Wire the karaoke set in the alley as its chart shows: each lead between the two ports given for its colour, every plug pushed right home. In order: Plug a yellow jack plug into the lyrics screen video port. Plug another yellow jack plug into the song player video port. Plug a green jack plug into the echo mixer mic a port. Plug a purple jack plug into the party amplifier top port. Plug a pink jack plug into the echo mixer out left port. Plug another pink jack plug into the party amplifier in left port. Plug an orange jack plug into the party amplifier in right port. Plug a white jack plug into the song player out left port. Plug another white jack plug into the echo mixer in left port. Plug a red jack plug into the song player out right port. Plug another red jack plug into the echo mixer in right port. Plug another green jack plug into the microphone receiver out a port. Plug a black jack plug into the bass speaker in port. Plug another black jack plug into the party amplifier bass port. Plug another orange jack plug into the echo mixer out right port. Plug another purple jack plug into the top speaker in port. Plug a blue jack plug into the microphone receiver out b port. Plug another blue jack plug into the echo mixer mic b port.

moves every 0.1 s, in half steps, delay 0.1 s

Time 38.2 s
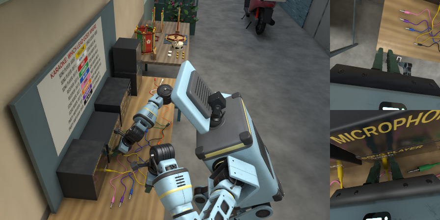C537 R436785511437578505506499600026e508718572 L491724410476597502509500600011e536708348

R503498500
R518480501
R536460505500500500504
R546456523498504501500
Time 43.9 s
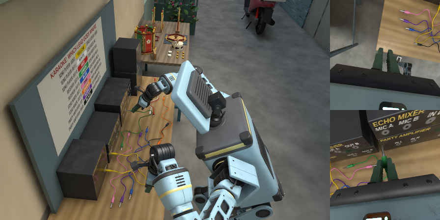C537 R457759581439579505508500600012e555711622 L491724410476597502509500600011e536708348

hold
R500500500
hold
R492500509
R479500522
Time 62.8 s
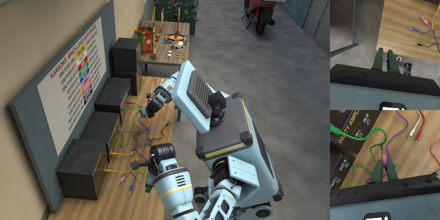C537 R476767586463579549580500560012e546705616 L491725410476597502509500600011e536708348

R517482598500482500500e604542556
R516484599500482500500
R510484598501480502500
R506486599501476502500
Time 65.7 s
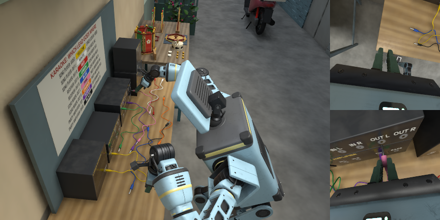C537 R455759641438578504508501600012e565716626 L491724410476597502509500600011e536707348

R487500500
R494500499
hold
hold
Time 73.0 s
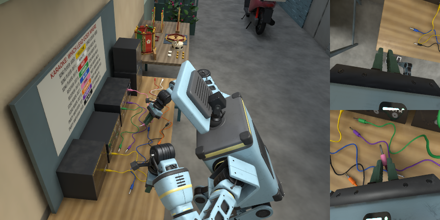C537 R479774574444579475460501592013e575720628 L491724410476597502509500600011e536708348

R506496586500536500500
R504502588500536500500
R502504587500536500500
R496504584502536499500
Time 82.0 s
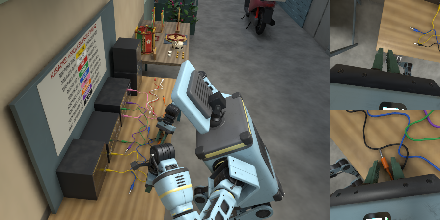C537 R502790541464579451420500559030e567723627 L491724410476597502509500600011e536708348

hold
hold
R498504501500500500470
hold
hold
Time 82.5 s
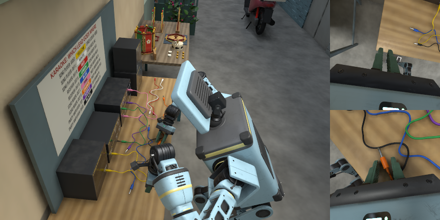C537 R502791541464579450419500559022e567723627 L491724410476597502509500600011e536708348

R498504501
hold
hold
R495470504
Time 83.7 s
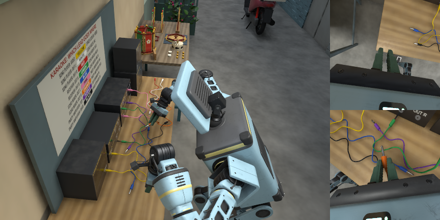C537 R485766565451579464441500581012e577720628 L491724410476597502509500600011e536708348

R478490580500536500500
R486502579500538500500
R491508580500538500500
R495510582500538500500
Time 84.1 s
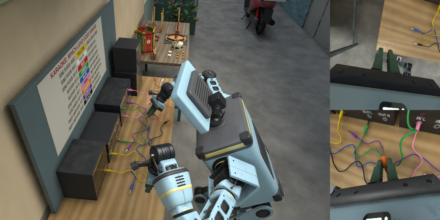C537 R482766582443579479466501594012e583722629 L491724410476597502509500600011e536708348

R495512582500536500500
R488514580500536500500
R478518576502536499500
R457526566503532500500
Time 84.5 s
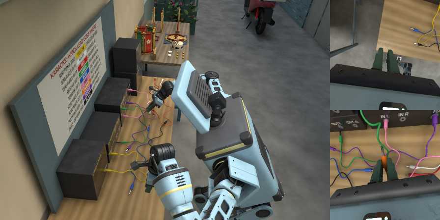C537 R479769600439579495493501600012e585723629 L491724410476597502509500600011e536708348

R439534555501526502500e446486496 Le500502500
R436538535500518503500e441486495
R441538515501510504500e441490492
R453542498501504504500
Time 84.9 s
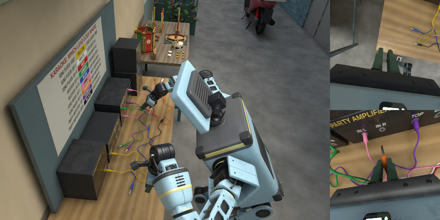C537 R465778608438578505508500600012e573721628 L491725410476597502509500600011e536708348

R463536485501500507500
R480524487
R494508495
R499500498500498500500
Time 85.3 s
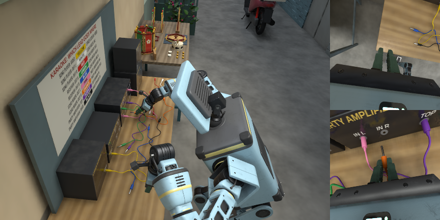C537 R460783607436576505508500600012e567721627 L491724410476597502509500600011e536708348

hold
hold
hold
R484498512
R470498523
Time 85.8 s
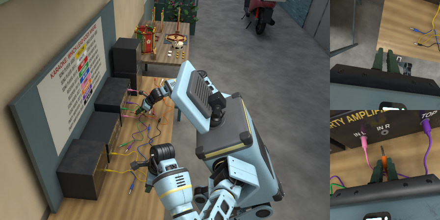C537 R460783607436576505507500600012e566721626 L491724410476597502509500600011e536708348

R467500520
R473500511
R476498506
R478500502
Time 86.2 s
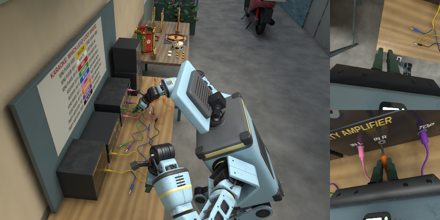C537 R453783610436577504507500600012e561720625 L491724410476597502509500600011e536708348

R487500500
R496498501501500502500
hold
R499498498
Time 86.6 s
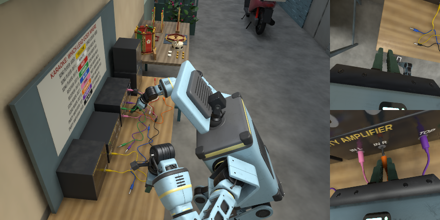C537 R451783611436577505508500600012e560720624 L491724410476597502509500600011e536708348

hold
R497498500
R489498499
R478498502
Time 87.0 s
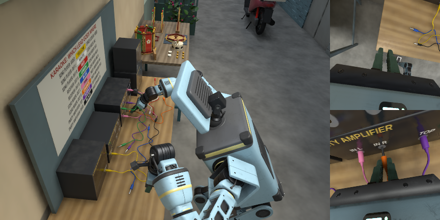C537 R451783611436577505508500600012e559720624 L491724410476597502509500600011e536708348

R473498501
R473498501e478492492
R473498501
R468498502500500503500
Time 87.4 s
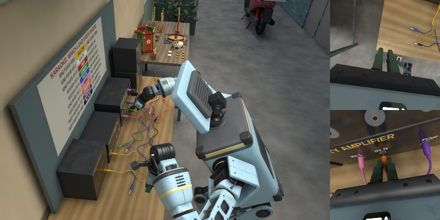C537 R447783611436577505508500600012e554719622 L492724410476597502509500600011e536708348

R471498502
hold
hold
hold
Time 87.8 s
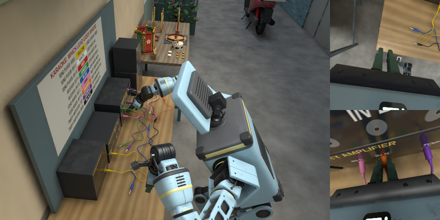C537 R445783611437577505508500600012e552719621 L492724410476597502509500600011e536708348

R493498501
R497498500501500504515
R497498500500500503514
hold
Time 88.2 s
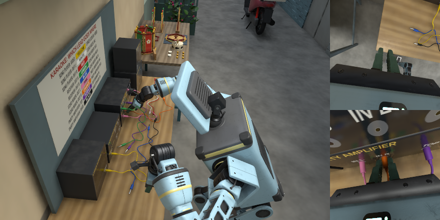C537 R444782611436577505508500600026e553719622 L491724410476597502509500600011e536708348

hold
R506498501
R520478500
R533450497501498502504
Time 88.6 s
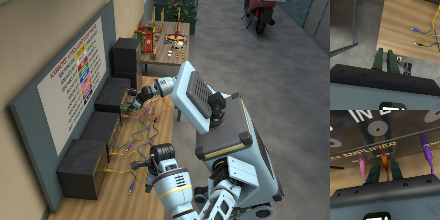C537 R446781611436577505508500600026e555719623 L491724410476597502509500600011e536708348

R531426491500488500500
R519414485500478500500
R508410478500472500500e514474502
R504410472500470497500
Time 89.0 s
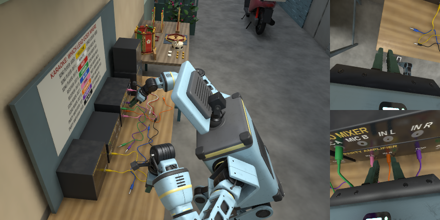C537 R451763608435576496494500600030e562715625 L491724410476597502509500600011e536708348

R502424460500468497500
R504446446500464497500
R503468432500464500500
R502486418500464500500
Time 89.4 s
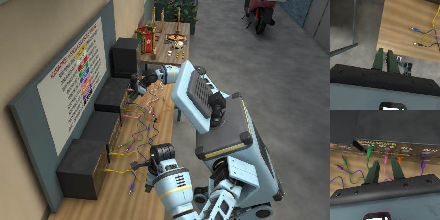C537 R451750596440577480468500595030e560712624 L491724410476597502509500600011e536708348

R504498411502462499500
R506500410502462499500e473488488
R506500410499464498500
R506500410499464498500
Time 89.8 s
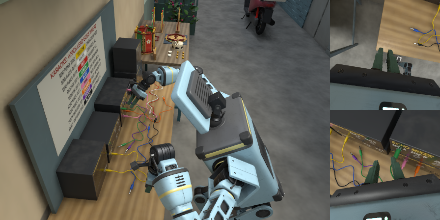C537 R453749576448578464443500582030e554710621 L491724410476597502509500600011e536708348

R507508411502462499500
R507514414502462499500
R506528420500464500500e463504481
R505544425500464500500
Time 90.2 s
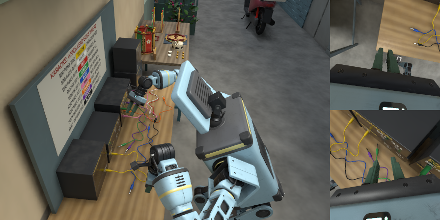C537 R454753557461578452422500562030e546711617 L491724410476597502509500600011e536708348

R506562430502464499500
R504576434502464499500
R504584436500464500500e455534471
R504582444500466500500
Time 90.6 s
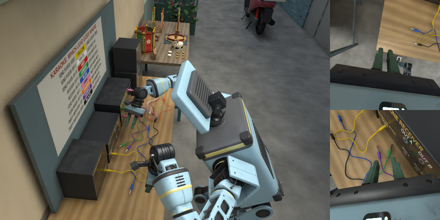C537 R456769542477579443408500538030e536717611 L491724410476597502509500600011e536708348

R504550466500480500500
R501516489500494500500
hold
hold
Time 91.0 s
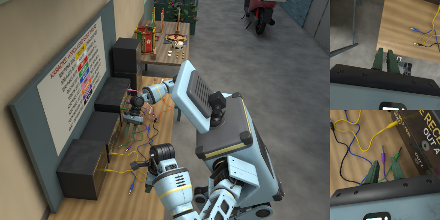C537 R456775538482579441404500529030e533721609 L491724410476597502509500600011e536708348

R498514491500514500500
R498528481500526500500
R501532479500530500500
R501528479500532500500e499484498
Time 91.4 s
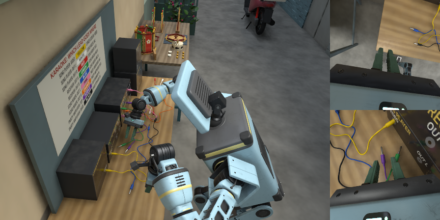C537 R456779535475579444409500541030e533721609 L491724410476597502509500600011e536708348

R501528482500530500500
R501528484498526501500
R499528488498516501500
R501528494
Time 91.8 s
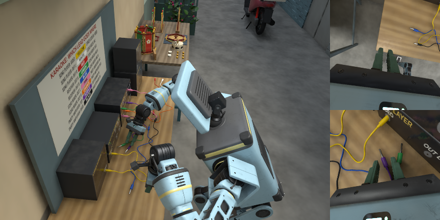C537 R456786531463579450420500560030e531719608 L491724410476597502509500600011e536708348

R502528499
R500524500
R500514500
hold
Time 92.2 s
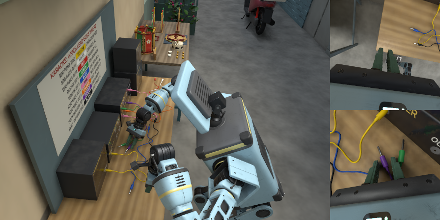C537 R457791531463579451420500560030e531721607 L491724410476597502509500600011e536708348

hold
R500502500502500499470
hold
hold
hold
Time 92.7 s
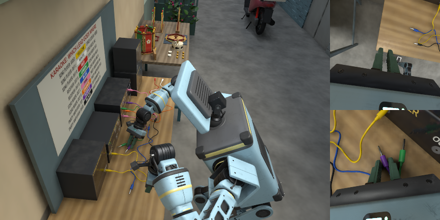C537 R457791531463579451420500560013e531721607 L491724410476597502509500600011e536708348

hold
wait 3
R520488497500498500500
R542476495500494500500e521480517
R557478492498484501500e527484522
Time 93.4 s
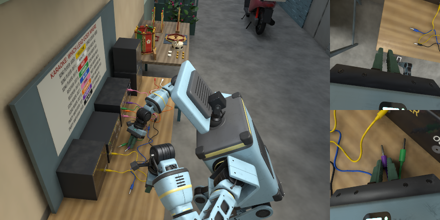C537 R460789530464579451419500559013e533719609 L491725410476597502509500600011e536708348

R565490490500474500500
R569498492500470500500
R569500492500470500500
R567502491500472500500
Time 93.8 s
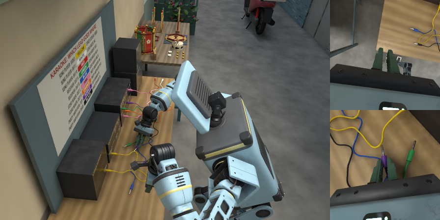C537 R474787529474579444409500543013e540720614 L491724410476597502509500600011e536708348

R559504492500474500500
R544514494e515504509
R530520497499496498500e509500505
R516514498
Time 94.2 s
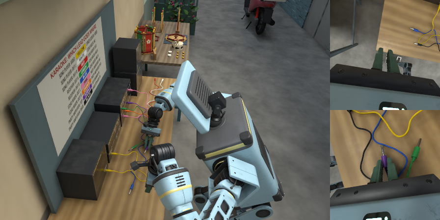C537 R486789527482579441404499529013e543721616 L491724410476597502509500600011e536707348

R504506499
R500502500502500499500
R500500500
hold
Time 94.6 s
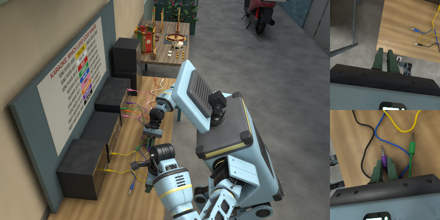C537 R487790527483579441404500529013e543721616 L491724410476597502509500600011e536707348

hold
hold
R501500502500500500514
hold
hold
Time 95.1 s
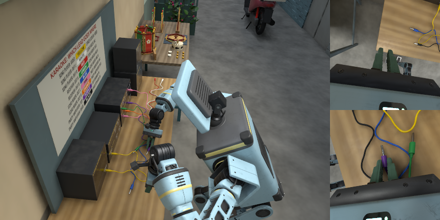C537 R487790527483579441404500529021e543721616 L491724410476597502509500600011e536707348

hold
R500496503
R505478519
R508456537500500500503
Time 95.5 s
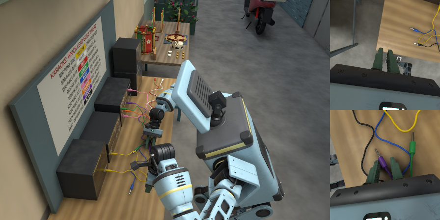C537 R487789528483579441404500529027e545721618 L491724410476597502509500600011e536707348

R506446554
R501444563500502500500
R493446573
R490452581500502500500
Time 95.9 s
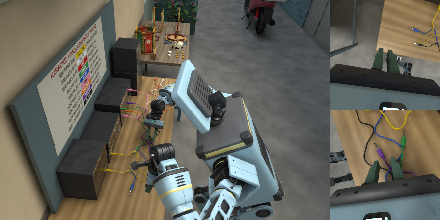C537 R488778541482579441405500530030e557719623 L491724410476597502509500600011e536707348

R489470590500502500500
R489484594500502500500
R488486595500504500500
R486480597
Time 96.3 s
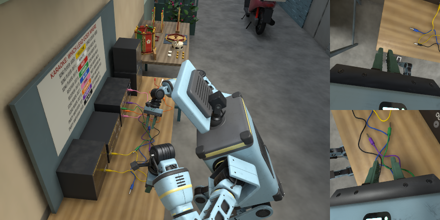C537 R485771561481579442405500531030e566720626 L491724410476597502509500600011e536707348

R488474595500502500500e521494504 Le500502500
R487470594500504500500e515492503
R487468594e510496503
R489470587e502496499
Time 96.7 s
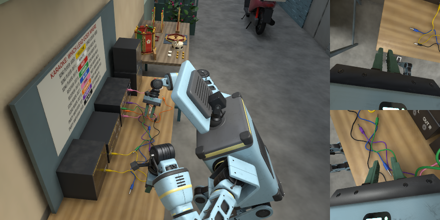C537 R482766579479579442406500534030e570719627 L491724410476597502509500600011e536708348

R493482553500502500500e499496498
R498494517
hold
hold
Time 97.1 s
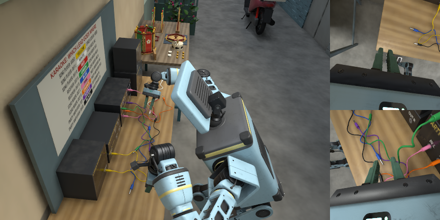C537 R481762592479578442406500535030e570719627 L491724410476597502509500600011e536708348

hold
B500496500
B500489500
B500482500
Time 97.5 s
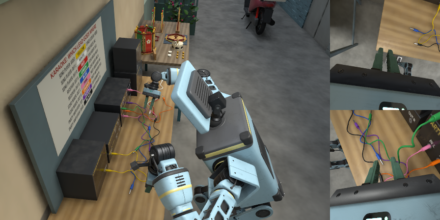C537 R481762592479579442406500535030e570718629 L491725411476597503509500600011e536708350

R501502504500500500500 B500477500
B500472500
B500469500
B500467500
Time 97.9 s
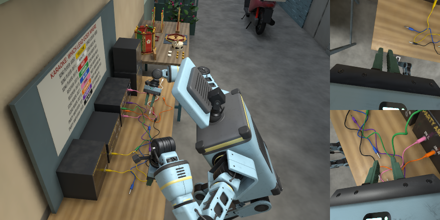C537 R482762603479579442406500535030e571718641 L492725422476597502509500600011e537708362

B501468500
B501470500
B500474500
B500479500
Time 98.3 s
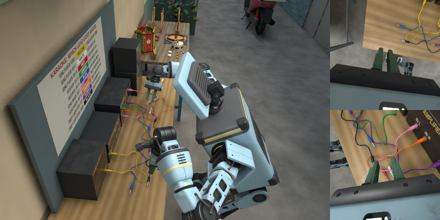C537 R483762618479579442406500535030e573718654 L493724436476597502509500600011e538708375

B500485500
B500492500
hold
hold
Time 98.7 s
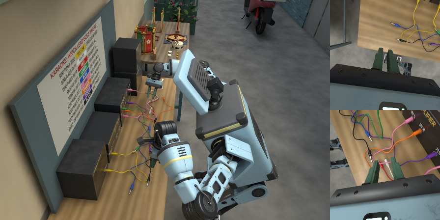C537 R484762624479579442406500535030e573718659 L494724442476597502509500600011e539708380

hold
hold
hold
R503526500
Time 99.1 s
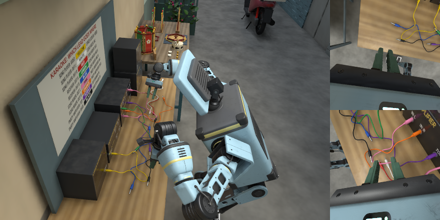C537 R484762623479579442406500535030e573718658 L494724441476597502509500600011e539708379

R507552502
R506562505
R506556505
R504534502
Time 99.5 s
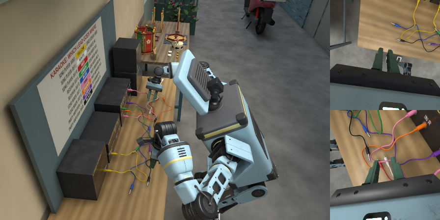C537 R485772624479579442406500535030e574721659 L494724441476597502509500600011e539708379

hold
R500500500
hold
R500504500500498500493
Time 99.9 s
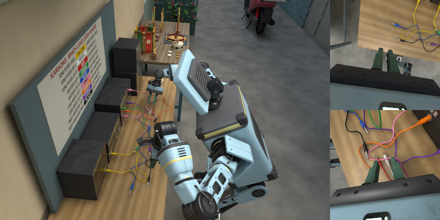C537 R485775624479579442406500535030e574722659 L494724441476597502509500600011e539708379

R497522500500486500500
R494540499500474500500
R493548498500474500500
R494548495500478500500
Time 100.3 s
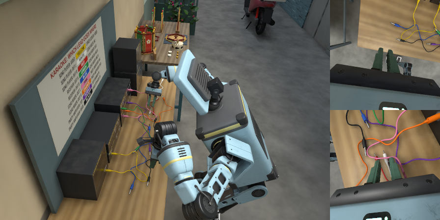C537 R484782623487578439402500520023e567723657 L494724441476597502509500600011e539708379

R495542491500488500500e468504492
R496534485500496500500
R497524482
R497516480
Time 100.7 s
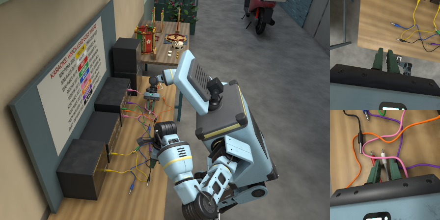C537 R483790620491578439401500514023e562725656 L494724441476597502509500600011e539708379

R497508487
hold
R500504497500500500477
hold
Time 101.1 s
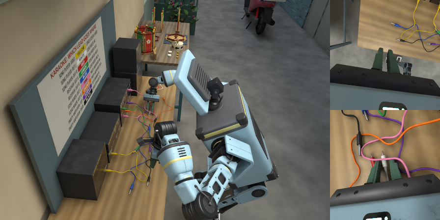C537 R483791619491579439401500514022e562725656 L494724441476597502509500600011e539708379

hold
hold
hold
R499504498
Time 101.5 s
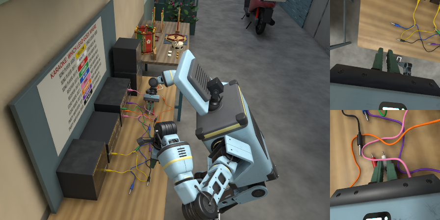C537 R483791619491579439401500514010e562725656 L494724441476597502509500600011e539708379

hold
hold
R503498520
R506488541
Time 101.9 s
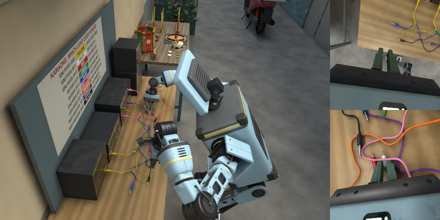C537 R483791621491579439401500514010e562725656 L494724441476597502509500600011e539708379

R505466536
R503448520500502500500
R500440503500512500500
R494442489500522500500
